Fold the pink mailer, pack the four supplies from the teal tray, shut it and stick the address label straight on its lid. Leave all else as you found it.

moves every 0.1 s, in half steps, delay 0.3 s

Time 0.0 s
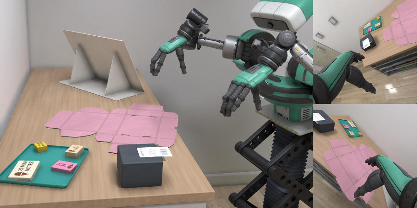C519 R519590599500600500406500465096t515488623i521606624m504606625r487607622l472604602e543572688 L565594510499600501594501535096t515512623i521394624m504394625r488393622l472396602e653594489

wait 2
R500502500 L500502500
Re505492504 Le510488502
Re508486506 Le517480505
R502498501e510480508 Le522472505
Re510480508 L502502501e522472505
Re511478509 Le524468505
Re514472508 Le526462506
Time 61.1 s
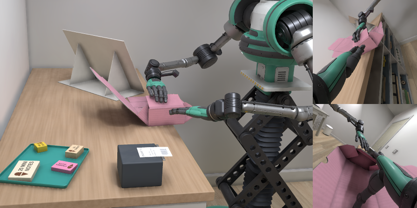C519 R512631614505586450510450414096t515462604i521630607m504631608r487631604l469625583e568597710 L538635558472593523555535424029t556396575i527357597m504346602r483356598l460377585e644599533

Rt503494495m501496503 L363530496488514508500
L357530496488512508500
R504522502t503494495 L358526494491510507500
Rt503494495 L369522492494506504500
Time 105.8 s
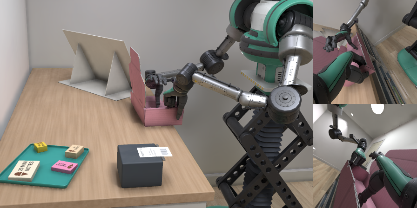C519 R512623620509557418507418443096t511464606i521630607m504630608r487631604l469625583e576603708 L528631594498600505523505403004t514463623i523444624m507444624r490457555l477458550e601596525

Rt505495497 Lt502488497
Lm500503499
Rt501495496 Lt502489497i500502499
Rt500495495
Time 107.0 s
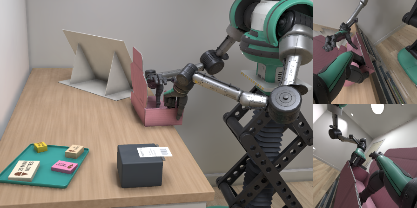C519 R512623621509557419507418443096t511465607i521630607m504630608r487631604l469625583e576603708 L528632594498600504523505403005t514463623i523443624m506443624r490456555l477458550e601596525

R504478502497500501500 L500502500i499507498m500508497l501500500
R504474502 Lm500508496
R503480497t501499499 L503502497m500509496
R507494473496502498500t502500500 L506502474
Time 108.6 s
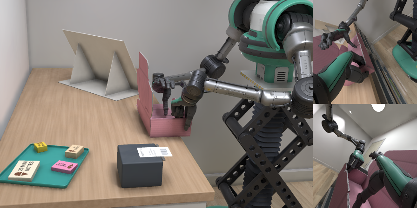C519 R518619592507556418504417444096t515464606i521630607m504630608r487631604l469625583e576607696 L533632565498600505521505402004t515461623i524442625m507442625r490457556l478458551e615585513

R512498434 L512500434500502500500
R515498433 L510500433500504500500
R515500433499502502500 L512500434
R514498434 L513500432
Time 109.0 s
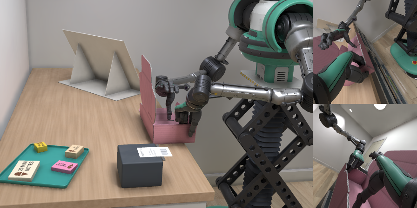C519 R521619578506557418504418443096t515464606i521630607m504630608r487631604l469625583e575607688 L535632551497600505520505402004t515461623i523442625m507442625r490457556l478458551e619580509

R512502440 L511500435
R508512460500502500500 L508500460500502500500
R504524484 L502500484
R502528501498502499500
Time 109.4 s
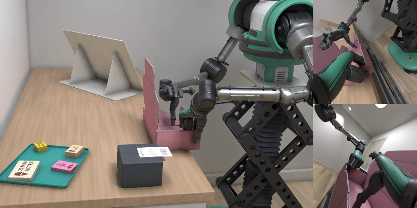C519 R523619565505556418503417444096t515464606i521630607m504630608r487631604l469625583e574607678 L538632537497600505518505402004t514461623i523442625m506442625r490457556l478458551e622576507

R505526504494500498500
R504516502
R504516502498500499500 L499500502
R500516500
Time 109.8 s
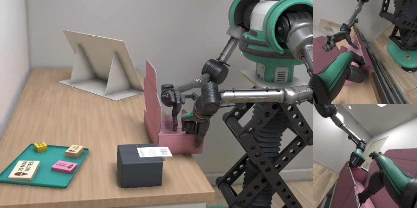C519 R524623559504556417503417444096t515464606i521630607m504630608r487631604l469625583e575607673 L539632532497600505517506402004t515461623i523442625m506442625r490457556l478458551e622575507

Rt503499500
hold
Rt503498500
R498514504 L498500504 B500501500
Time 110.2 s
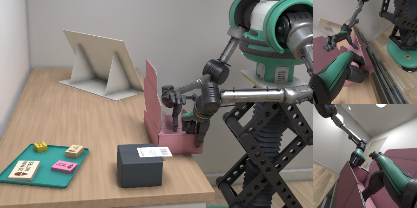C519 R525623560504556417502417444096t513465606i521630607m504630608r487631604l469625583e576607673 L539632532497600505517505402004t514462623i523442625m506442625r490457556l478458551e622575507

R499514508t503498500 L497500507t501484494 B500503501
R498514510 L495500511 B500504501
R499514513t503497499 L495500513 B500505501
R498514516 L494500515 B500507501
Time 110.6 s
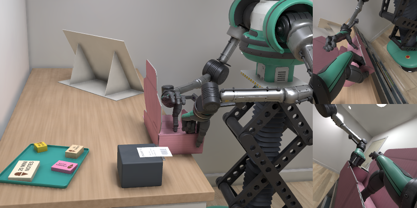C519 R525623560504556417503417444096t514465607i521630607m504630608r487631604l469625583e575607673 L539632532497600505517505402004t514462623i523442625m506442625r490457556l478458551e622575507

R498514521494502498500t502497498 L494500521 B500509502
R497516523t503496497e509506515 L493500523500502500500 B500510502
R496516524t504496497 L492500525 B500510502
R498516527t502496497 L490500529 B500511503
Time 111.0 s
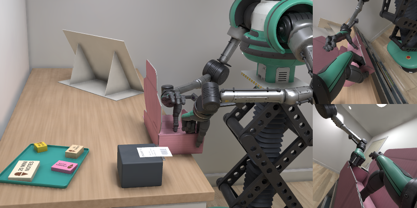C519 R524623560504556417503417444096t515465608i521630607m504630608r487631604l469625583e576607673 L539632532497600505517505402004t514462623i523443624m506443625r490457556l478458551e622576505

R496516531t501496496 L490500530 B500513503
R496516535494502498500 L491500533500502500500 B499514503
R495516534t502495495 L490500535 B499515503
R496514537t500494494 L489500537 B500516504
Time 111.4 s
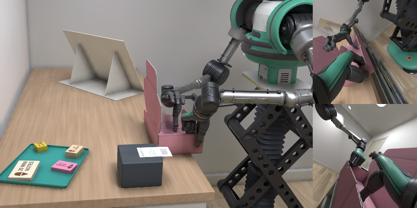C519 R524623560504556417503417444096t515465608i521630607m504630608r487631604l469625583e576608673 L539632532497600505517505402004t514462623i523443624m506443625r490457556l478458551e622577502

R495514539t500494494 L490502539 B500517504
R492514540496502498500 L489502539501502498500 B500517504
R491514542t500494495 L488502540 B499517504
R493514545 L488502540500502500500 B500517504
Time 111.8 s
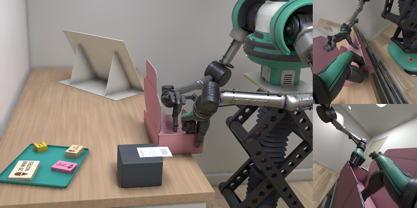C519 R525623560504556417503417444096t514465607i521630607m504630608r487631604l469625583e578609671 L539632532498600504517505402004t514462623i523443624m506443625r490457556l478458551e622579497

R492514546494502498500t501493494 L488502540 B500518504
R492514546t502493494 L489502543500502500500 B500518504
R490514546e509502525 L487502542 B500518504
R491514544496502498500t503492493 L487502542500502500500 B500518504
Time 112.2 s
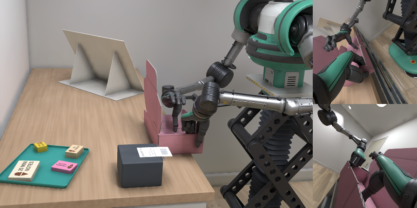C519 R525623560504556417503417444096t513465606i521630607m504630608r487631604l469625583e580609669 L539632532498600504517505402004t514462623i523443624m506443625r490457556l478458551e621582492

R491514544 L487502542 B500518504
R491516544 L488502540502502501500 B499518504
R493516545t503492493 L488502540 B499517504
R493516543496502498500t503491493 L489502539500502500500 B500517503
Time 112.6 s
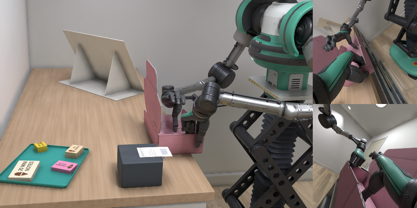C519 R525623560503555417502417445096t514464606i521630607m504630608r487631604l469625583e581609668 L538632532498600504517504402004t514462623i523443624m506443624r490457556l478458551e620585487

R494516541t503491492 L489502537 B500516503
R492516540 L489502537500502500500 B500515503
R493516538t503491492 L488502534 B499514504
R494516536t503490492 L492502531 B500513503
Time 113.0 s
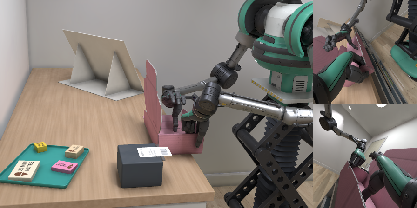C519 R525623560503556417503417445096t514464606i521630607m504630608r487631604l469625583e583609665 L538632532498600504517505402004t514462623i523443624m506443624r490457556l478458551e619588482

R495516533497502497500 L490502529 B500512503
R496516531t503490491 L491502527500502500500 B500511502
R495516528e508498512 L492502525 B500510502
R496516526e505498509 L494502521 B500509502
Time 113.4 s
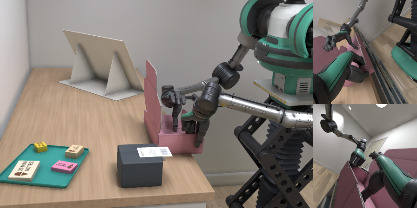C519 R525623560503556417503417445096t515464606i521630607m504630608r487631604l469625583e585608662 L539632532498600505517505402004t514462623i523443624m506443624r490457556l478458551e618591479

R495516522e506500507 L492502519 B500508502
R496516520t503490491 L493502517 B499506502
R498516516 L495502511t500485494 B500505501
R499516513 L494502508
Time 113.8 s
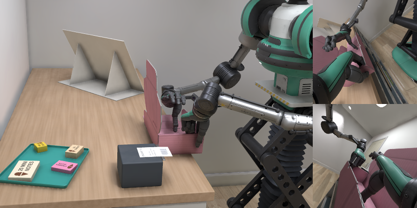C519 R525623560504556417503417444096t514464605i521630607m504630608r487631604l469625583e586607661 L538632532498600505517505402004t514462623i523443624m506443624r490457556l478458551e617592477

Rt503489490 B500502500
R499516508 L497502503
hold
hold
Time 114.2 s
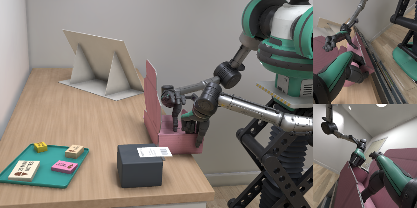C519 R525623560504556417503417444096t514464605i521630607m504630608r487631604l469625583e586607660 L538632533498600505517505402004t514462623i523443624m506443624r490457556l478458551e617593476

R500516504497502497500
L497502501
hold
Rt503489489
Rt503488489
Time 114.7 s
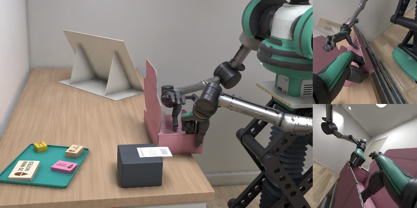C519 R525623560504556417503417445096t514464606i521630607m504630608r487631604l469625583e586607660 L539632533497600505517505402004t514462623i523443624m506443624r490457556l478458551e617593476

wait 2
R497500501500500500500 L497500501t500491497i500504498m499505497
Rt504488489 Lt500499500i500501500m500501500
Lt500501500i500499500m500499500
Lt500502500i500498500m500499500
Rt499489489 Lt500502500i500498500m500498500
Lt500502500i500497500m500498500
